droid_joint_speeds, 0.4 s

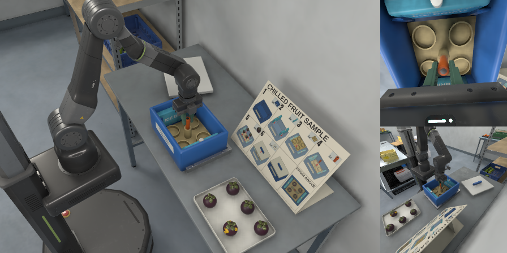R joints 10 35 96 0 50 -92, 488 -138 117, 0 0 -100, 99 -13 0, 21. Torso joints 450. Base. Camera -70 -905 1130, 40 54 -74, 80 -60 0

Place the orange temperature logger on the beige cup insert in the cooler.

[0.00, 0.09, 0.03, 0.00, -0.12, 0.00, 1.00, 0.000, 0.000, 0.000, 0.000]
